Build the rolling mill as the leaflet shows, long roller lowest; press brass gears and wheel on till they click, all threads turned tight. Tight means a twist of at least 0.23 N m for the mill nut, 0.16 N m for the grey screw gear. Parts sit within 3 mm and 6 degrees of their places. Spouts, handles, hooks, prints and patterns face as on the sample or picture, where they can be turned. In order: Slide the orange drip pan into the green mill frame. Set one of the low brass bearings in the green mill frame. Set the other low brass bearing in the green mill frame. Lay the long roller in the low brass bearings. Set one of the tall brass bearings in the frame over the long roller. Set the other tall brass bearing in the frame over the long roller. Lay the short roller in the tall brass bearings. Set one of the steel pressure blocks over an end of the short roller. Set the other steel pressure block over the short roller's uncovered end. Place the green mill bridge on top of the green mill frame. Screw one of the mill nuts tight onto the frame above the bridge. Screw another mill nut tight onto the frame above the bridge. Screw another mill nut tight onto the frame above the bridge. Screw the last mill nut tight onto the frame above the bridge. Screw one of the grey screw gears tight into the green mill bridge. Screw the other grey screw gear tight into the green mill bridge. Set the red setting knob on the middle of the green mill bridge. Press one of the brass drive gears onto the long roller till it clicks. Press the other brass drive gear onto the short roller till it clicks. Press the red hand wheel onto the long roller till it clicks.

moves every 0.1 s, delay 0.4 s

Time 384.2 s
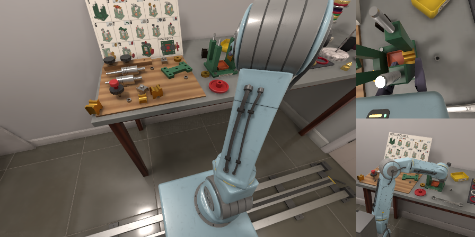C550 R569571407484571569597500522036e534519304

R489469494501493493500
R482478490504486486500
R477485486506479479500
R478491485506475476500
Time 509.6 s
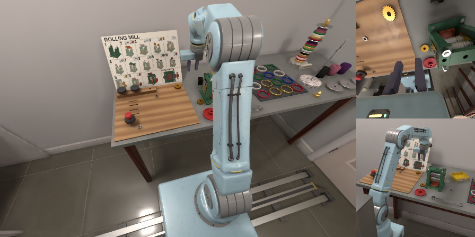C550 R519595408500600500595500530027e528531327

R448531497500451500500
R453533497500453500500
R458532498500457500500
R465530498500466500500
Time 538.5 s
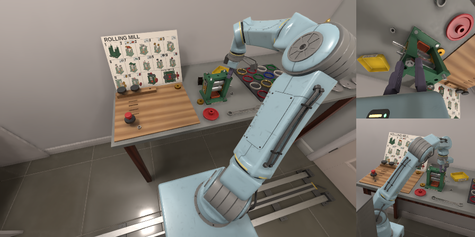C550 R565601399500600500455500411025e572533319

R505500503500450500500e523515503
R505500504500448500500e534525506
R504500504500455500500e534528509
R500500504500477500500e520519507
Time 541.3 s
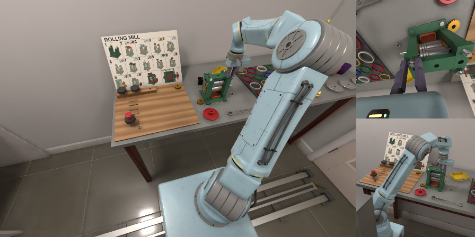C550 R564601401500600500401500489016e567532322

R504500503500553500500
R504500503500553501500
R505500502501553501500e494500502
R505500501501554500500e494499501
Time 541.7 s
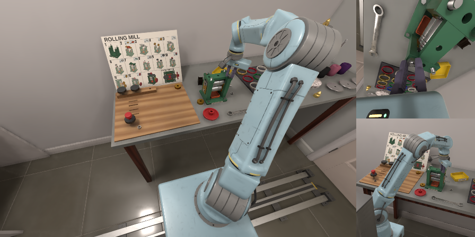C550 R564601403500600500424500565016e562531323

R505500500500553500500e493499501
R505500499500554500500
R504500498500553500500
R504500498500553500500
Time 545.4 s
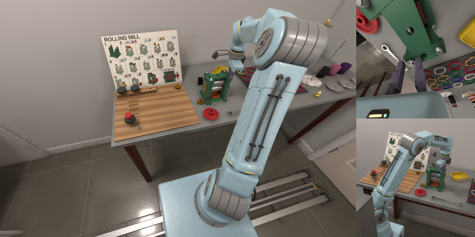C550 R566601404500600500504500600018e556531325

R502500500500529501500e499500501
R503500499500543501500
R503500499500540500500
R502500499500529500500
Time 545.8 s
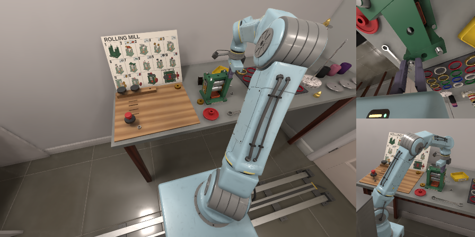C550 R566601404500600500504500600016e556531325

R501500500500520500500
R501500500500514500500
R501500500500512500500
R501500500500512500500
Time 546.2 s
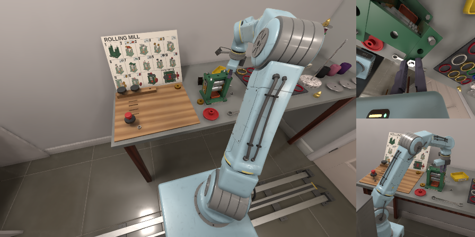C550 R567601404500600500552500585016e554531325

R501500500500512500500
R501500500500511500500
R500500500500508500500
R500500500500496500500
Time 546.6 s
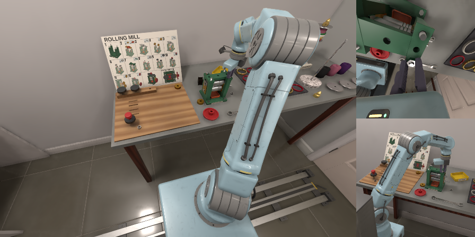C550 R568601403500600500572500569016e552530325

hold
hold
hold
hold
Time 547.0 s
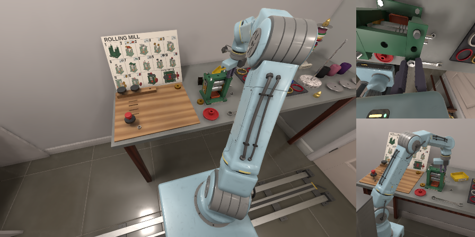C550 R568601403500600500581500558016e551530325

R500500500500499500510
R500500500500499500508
hold
hold
R500499500
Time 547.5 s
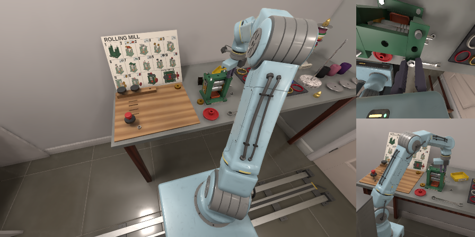C550 R568601403500600500578500562016e552530325

R501496501
R500489500
R498482499500499500500
R491478494500494500503
R482479488500485500500
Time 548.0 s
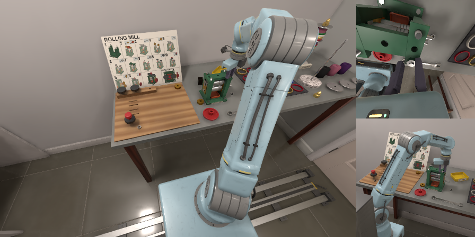C550 R568601403500600500578500563024e552530325

R474483484500474500500
R470488483500463500500
R470493483499456499500
R471496483499452499500
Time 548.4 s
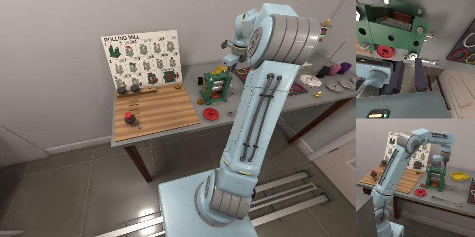C550 R566594402500600500576500566024e551529323

R472499485499452500500
R472500484500452500500e499494485
R471501484500452500500
R471502484499451500500
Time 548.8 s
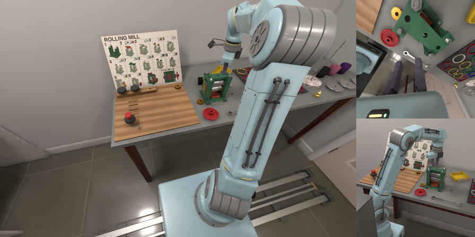C550 R554588395501600500532500595027e547524315

R471504485499451500500
R472505486500452500500
R472506485500453500500
R471507485500452500500
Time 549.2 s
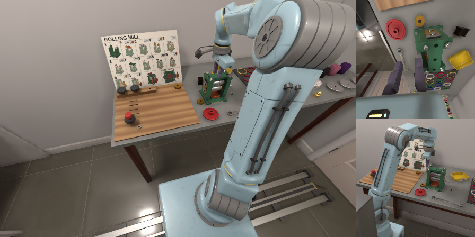C550 R541588388500600500461500592027e545521308

R472507486499452500500
R472509486499451500500
R472510486500451500500e500499498
R472509486500452500500
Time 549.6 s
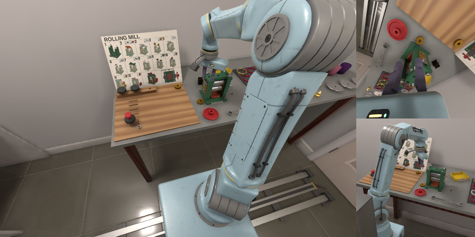C550 R528590382500600500409500541027e543519304

R473510487500452500500
R472511486500451500500
R473511486500452500500
R473511487499453500500
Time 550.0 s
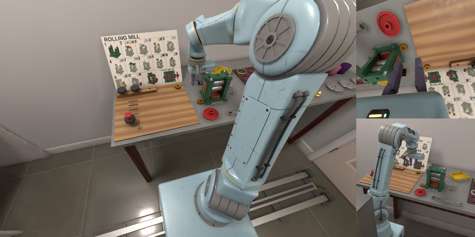C550 R516594376500600500405500469027e542518302

R473512487500453500500e503504511
R473513487500452500500e504505513
R474513488500453500500
R473513488499452501500
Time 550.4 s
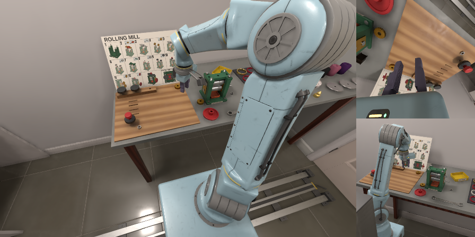C550 R504599370501600500451500413027e541519303

R474513487499452501500
R474514488500453500500
R473515488500453500500
R474515488500452500500
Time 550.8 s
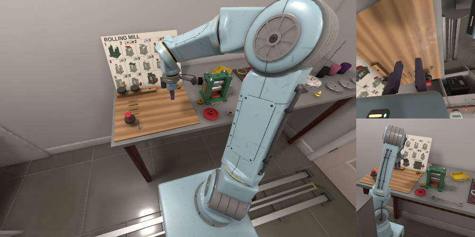C550 R492604364501600500522500402027e542521309

R475515488500452501500e497515528
R474516488499452501500e495518530
R474517489499453500500e490519529
R473517488500455500500e486519526
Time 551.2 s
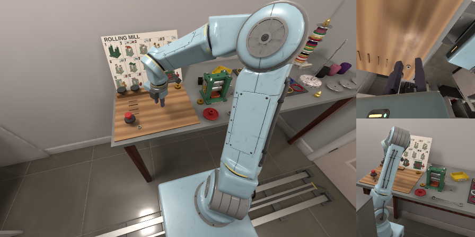C550 R480611359501600499582499443027e541525318

R474518488500461500500e483518524
R474520489500470500500
R478517491500482501500
R485513493500492501500
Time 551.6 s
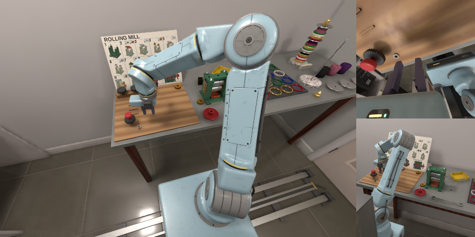C550 R468618354501600499599499513027e538532330

R492508496500497500500
hold
hold
R500500500
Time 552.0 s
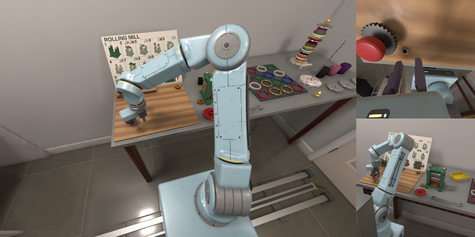C550 R457626349501600499583500556027e530540339

hold
R499502501
R498506502
R498511503
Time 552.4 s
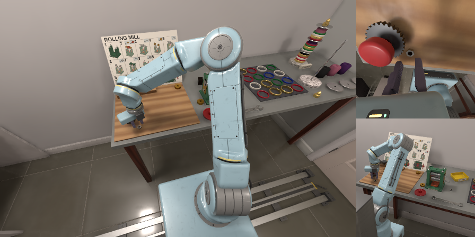C550 R455628348501600499582500558027e528541341

R499514502
R499514501
R498511499
R499506498500500501473
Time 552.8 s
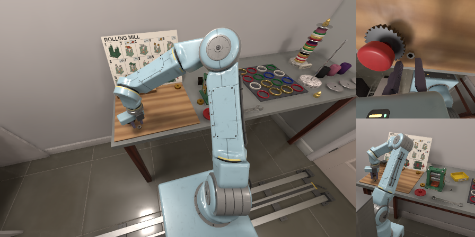C550 R455630348501600499582500558027e527542341

R500502499
R500500500500500500500
hold
hold
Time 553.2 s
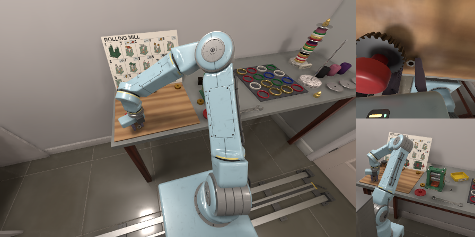C550 R454635349501600499582500558027e525544344

hold
R500497500
R500492500
R504486503
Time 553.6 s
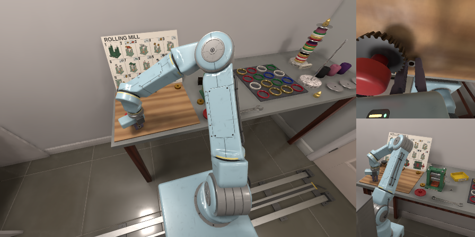C550 R454635348500600499582500558016e525545344

R511481507500501500500
R521477514500505500500
R532473521500509500500e532487487
R539472526500513500500
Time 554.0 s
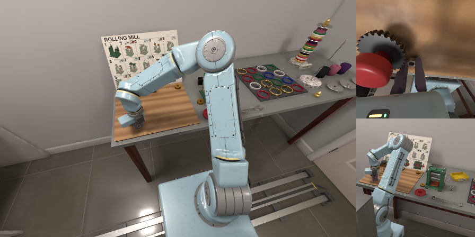C550 R454633349500600499582500558016e525544343

R544472529500517500500
R546474529500519499500
R546476529500519499500
R546477529500518500500
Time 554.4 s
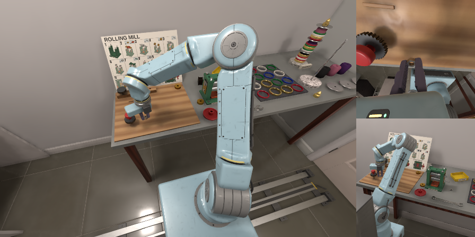C550 R465622356500600499587500550016e535539338

R548478530500519500500e524495485
R547481530500519500500
R548482530500519500500
R548483529500518499500
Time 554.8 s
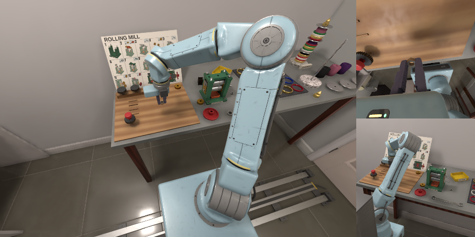C550 R485611368500600499597500523016e549532329

R549484530500518499500
R550485531500518500500
R549487529500518500500
R550489530500519499500
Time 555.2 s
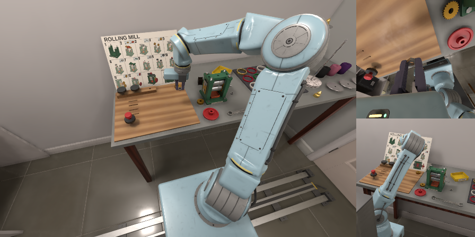C550 R506602381499600499600501495016e559530323

R551491530500519499500e514511510
R550494529500518500500
R551496529500517500500
R548499527500515500500
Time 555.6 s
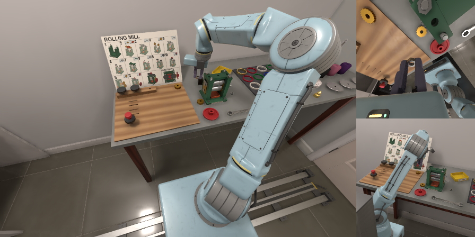C550 R529596394499600499594500467016e564531322

R543503524500511500500
R533506518500506499500
R520507511
R510505506
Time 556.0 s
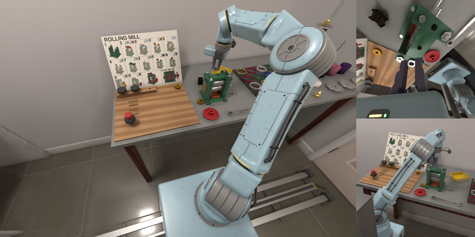C550 R552593407499600499582500442016e570537327

R504503502500500500500
hold
hold
hold
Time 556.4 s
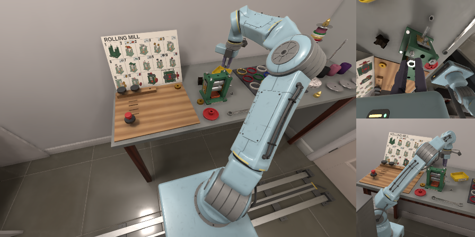C550 R564596414500600499577500436016e573543333

R500500500500498500500
R500501501501495500500
R500502501501491500500
R499502501500489500500
R499503501500491500500
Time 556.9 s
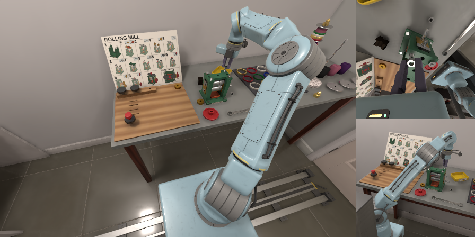C550 R565596414499600499577500436016e573543333

R500505501500494500500
R501506500500497500500
R500505500
R500505500
